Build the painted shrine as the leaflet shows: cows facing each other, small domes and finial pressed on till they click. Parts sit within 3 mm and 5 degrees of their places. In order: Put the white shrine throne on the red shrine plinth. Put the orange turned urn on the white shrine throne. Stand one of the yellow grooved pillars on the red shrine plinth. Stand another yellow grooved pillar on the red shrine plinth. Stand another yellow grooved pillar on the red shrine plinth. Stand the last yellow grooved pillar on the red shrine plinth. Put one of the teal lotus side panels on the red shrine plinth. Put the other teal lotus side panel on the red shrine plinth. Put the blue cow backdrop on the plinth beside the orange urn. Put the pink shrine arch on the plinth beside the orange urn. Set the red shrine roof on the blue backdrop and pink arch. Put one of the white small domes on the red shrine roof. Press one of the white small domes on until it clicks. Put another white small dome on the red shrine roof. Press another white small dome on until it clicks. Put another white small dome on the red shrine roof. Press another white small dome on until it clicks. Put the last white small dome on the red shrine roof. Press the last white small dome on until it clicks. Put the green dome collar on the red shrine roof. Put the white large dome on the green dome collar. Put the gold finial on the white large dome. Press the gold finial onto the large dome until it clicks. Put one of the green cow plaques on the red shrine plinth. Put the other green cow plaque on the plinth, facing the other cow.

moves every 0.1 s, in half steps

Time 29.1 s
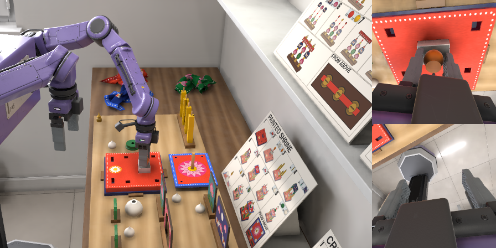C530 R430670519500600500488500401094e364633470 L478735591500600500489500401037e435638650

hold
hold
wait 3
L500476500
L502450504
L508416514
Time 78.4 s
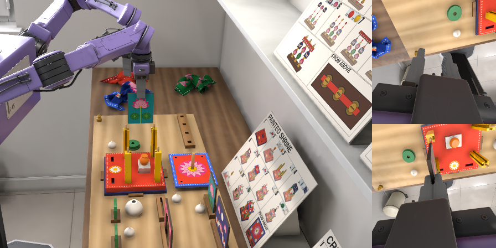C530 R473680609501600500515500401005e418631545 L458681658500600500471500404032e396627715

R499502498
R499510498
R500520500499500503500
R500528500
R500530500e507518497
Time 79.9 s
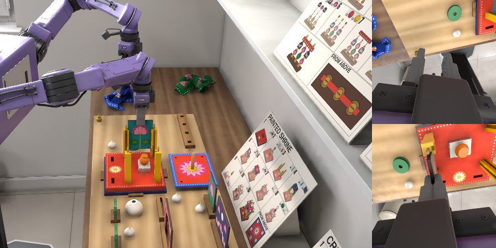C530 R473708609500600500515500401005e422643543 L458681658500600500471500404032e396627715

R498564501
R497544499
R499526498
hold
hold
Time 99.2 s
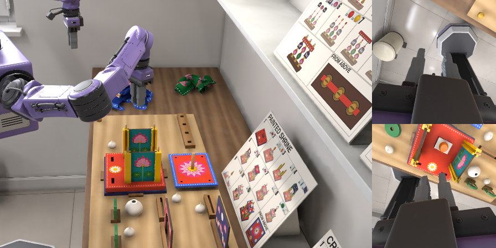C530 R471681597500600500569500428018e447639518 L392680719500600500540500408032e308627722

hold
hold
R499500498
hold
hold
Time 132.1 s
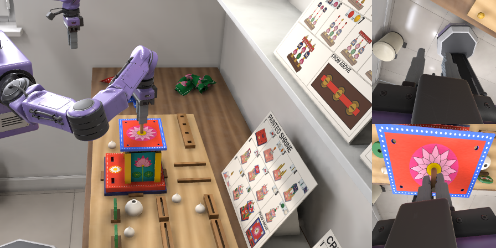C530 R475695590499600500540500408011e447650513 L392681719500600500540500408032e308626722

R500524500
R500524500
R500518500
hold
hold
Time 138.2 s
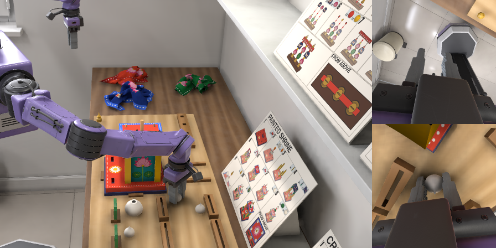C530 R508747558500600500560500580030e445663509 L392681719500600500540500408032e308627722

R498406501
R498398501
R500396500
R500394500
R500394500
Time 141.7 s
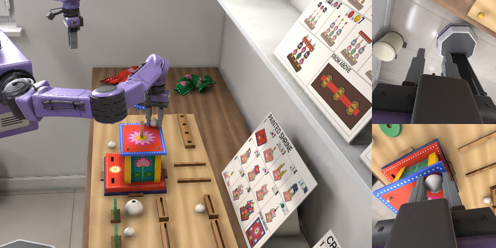C530 R485709611500600500599500489030e457648532 L392681719500600500540500408032e308626723

hold
hold
hold
R500500500500500500510
R500500500500500500509
hold
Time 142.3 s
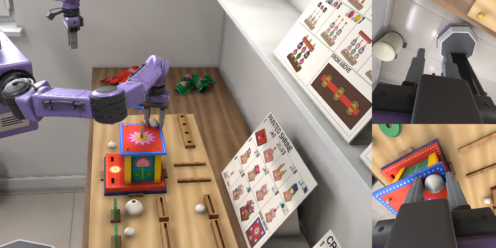C530 R485709611500600500599500489039e457649532 L392681719500600500540500408032e308626723

hold
R498498501
R497484499
R497468499
R499458498
R500460500
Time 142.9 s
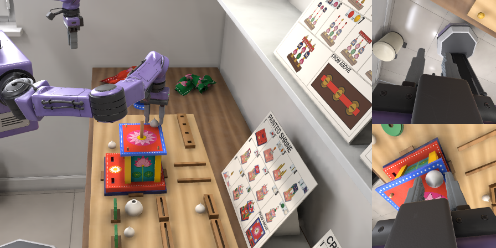C530 R485705611500600500599500489039e457647532 L392681719500600500540500408032e308626723

R500472500
hold
hold
hold
hold
R500500500500502500473
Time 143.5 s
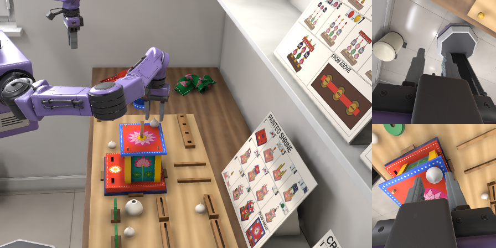C530 R485702611500600500599500489039e457646532 L392681719500600500540500408032e308626723

hold
hold
hold
R500504500
R500510500
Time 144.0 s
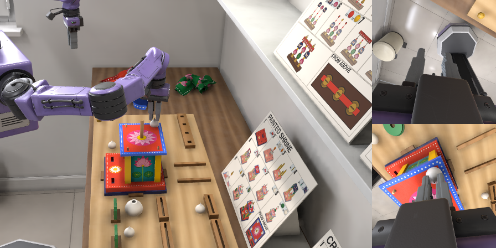C530 R485703611500600500599500488012e457646532 L392681719500600500540500408032e308626723

R500518500
R500522500
R499524498
R499530498498500501497
R499532498499500503508
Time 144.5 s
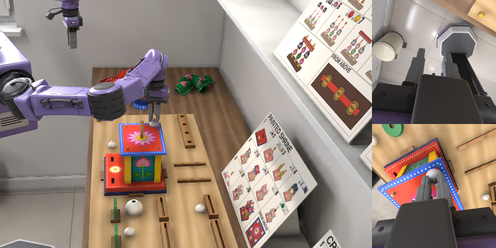C530 R485704611501600500599499488013e457646532 L391680719500600500540500408032e308626723

hold
hold
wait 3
R501516497499500503526
R503504497
R504494498e500502500
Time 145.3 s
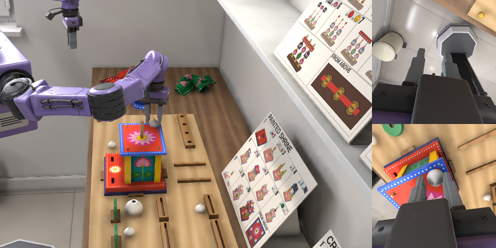C530 R484706611500600500599500488039e457647532 L392681719500600500540500408032e308627723

R503474501
hold
R496486500
hold
hold
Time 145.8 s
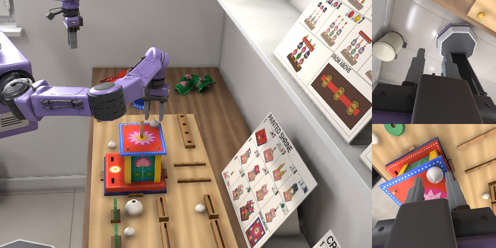C530 R484702611500600500599500488039e457646532 L392680719500600500540500408032e308626722

R502500499
hold
hold
hold
R496492495500506500500
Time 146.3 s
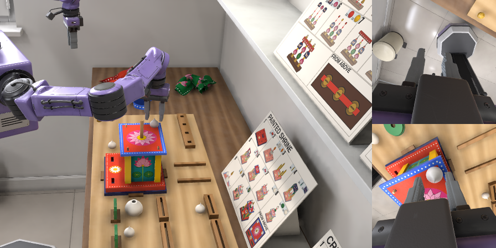C530 R485702611500600500599500488039e457646532 L392680719500600500540500408032e308626722

R490484492500514500500
R482470484500526500500
R475460478500536500500
R471452474498544501500
R468450473498546501500
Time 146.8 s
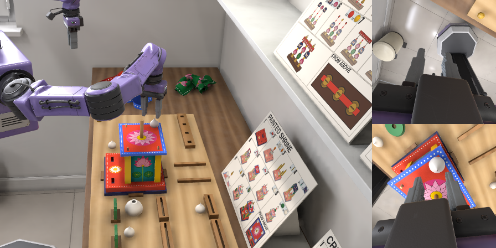C530 R482697608500600500596500472039e455644528 L392681719500600500540500408032e308626722

R468448473498548501500
R468448473500548500500
R468448473500548500500e481488473
R468448473500546500500
R471454476500544500500
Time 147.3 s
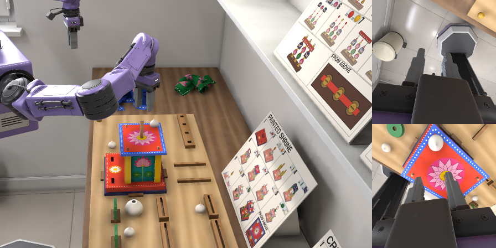C530 R476688603501600500584500446039e451641523 L392681719500600500540500408032e308626722

R475460478501538502500
R479468483499530503500
R485476487499520503500
R490486493498512501500
hold
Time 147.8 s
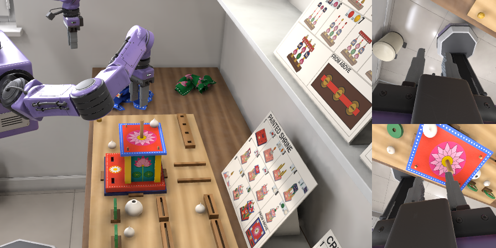C530 R472681600500600500570500429039e448639520 L392681719500600500540500408032e308626722

hold
hold
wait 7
B500500501
B500500502
hold
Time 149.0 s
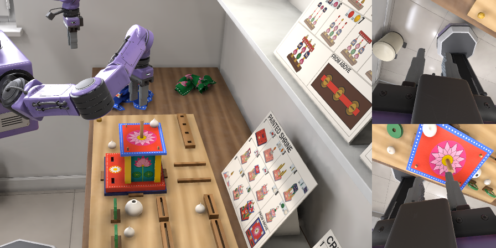C530 R471681600500600500569500428039e449638520 L392681719500600500540500409032e308626722

hold
hold
hold
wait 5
R517510484500506500511
R535522465500512500500
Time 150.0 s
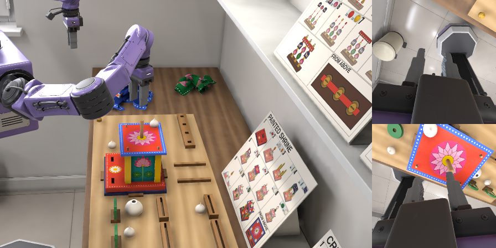C530 R472681600500600500569500428050e449639520 L392681719500600500541500409032e308626722

R562538439500520500500
R580552420500526500500
R594560407500530500500
R600564400500532500500
R601564397499532498500
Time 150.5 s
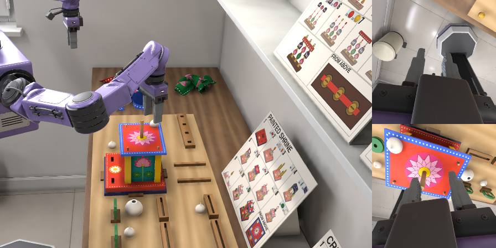C530 R486690586499600500557501418050e446646513 L392680719500600500541500409032e308627722

R603564397499532498500
R603566397499532498500
R603566397499532498500
R603566397499534498500
R603566397499534498500e510516507
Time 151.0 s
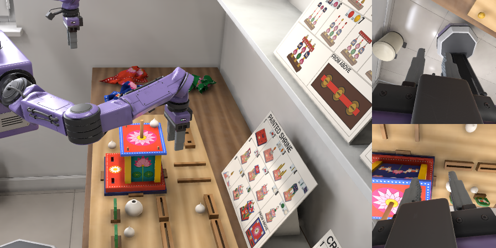C530 R506702566499600500538500407050e444652510 L392681719500600500541500409032e308627722

R602572399499532498500e516514515
R598580405499530498500
R586598417499526498500
R570614431499522498500
R547622454
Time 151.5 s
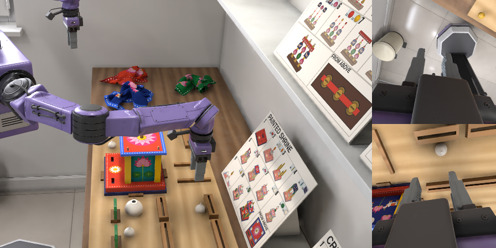C530 R523719549498600500519500402050e449654514 L392680719500600500541500409032e308627722

R530618473498508496500
R514598487
R505574496500502496500
R502544499
R501522502
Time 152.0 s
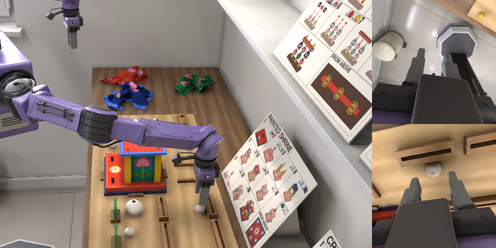C530 R527737546500600500516500401050e452657519 L392681719500600500541500409032e308627722

hold
R501502502500500500500
hold
hold
R498516501
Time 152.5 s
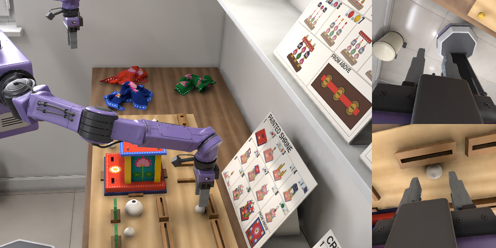C530 R527738546500600500516500401050e452657519 L392681719500600500541500409032e308627722

R497534499
R497550499
R500556500
R500550500
R500538500
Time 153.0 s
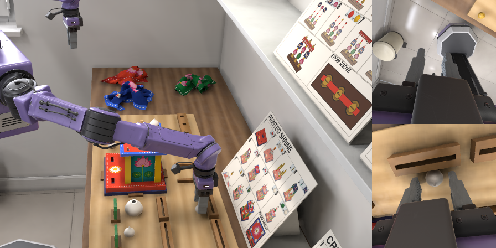C530 R527746546500600500516500401050e454659521 L392681719500600500541500409032e308627722

R500524500
hold
R500504500
hold
hold
R500500500500500500460
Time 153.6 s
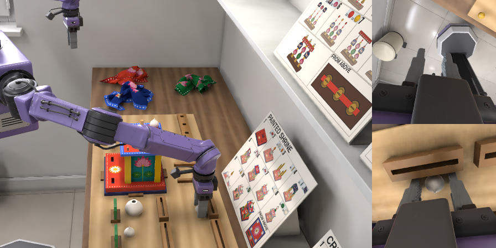C530 R527749546500600500516500401050e454660522 L392681719500600500541500409032e308627722

R500500500500500500460
R500500500500500500460
hold
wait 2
R500476500e492500486
R500454500
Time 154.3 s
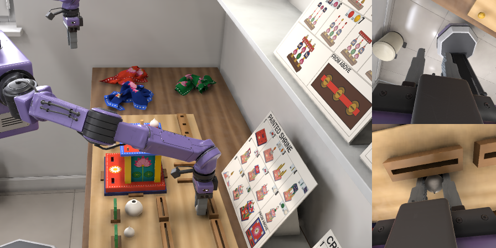C530 R527748546500600500516500401030e454660522 L392681719500600500541500409032e308627722

R500428500
R500414500
R497406499
R498404501
R498402501
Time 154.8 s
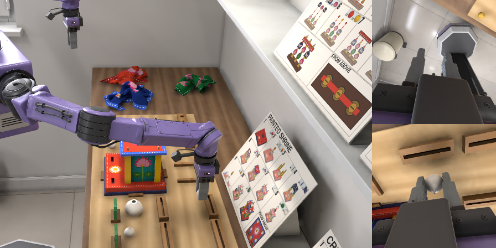C530 R527731546500600500516500401030e451657517 L392681719500600500541500409032e308627722

R495402502
R485402511
R469404523
R446414542
R427426557
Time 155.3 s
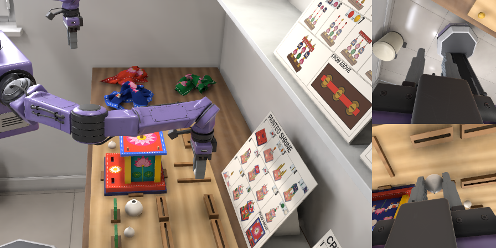C530 R522713550500600500516500401030e447653513 L392681719500600500541500409032e308627722

R409442572
R398456579
R389466585
R387472586
R393478583
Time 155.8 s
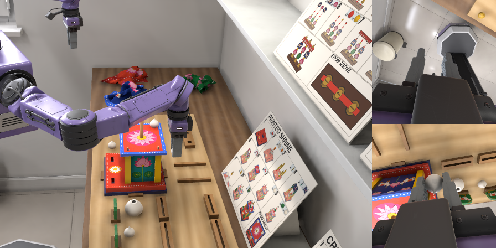C530 R503705565501600500516499401030e442655507 L392681719500600500541500409032e308627722

R404484574
R427496557
R447506539
R470510522
R485508511
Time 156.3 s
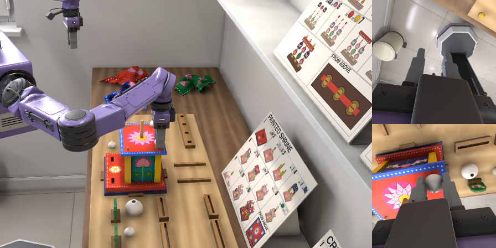C530 R491705574500600499516499401030e441655506 L392681719500600500541500409032e308627722

hold
hold
hold
R498506501
R500510500
R500516500
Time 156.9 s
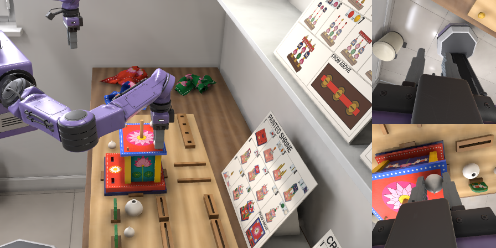C530 R490706574500600500516500401030e441655506 L392681719500600500541500409032e308627722

R500518500
R500518500
R500518500
hold
hold
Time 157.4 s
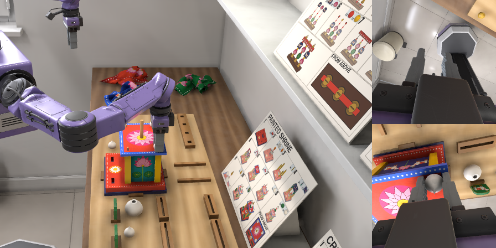C530 R490709574500600500516500401030e442656506 L392681719500600500541500409032e308627722

hold
hold
R500502500500500500510
R500502500500500500509
hold
hold
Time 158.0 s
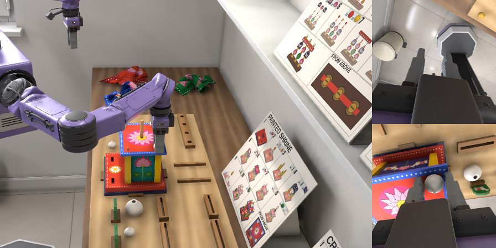C530 R490709574500600500516500401039e442656506 L392681719500600500541500409032e308627722

R500496500
R499482498
R499466498
R499458498
R500462500
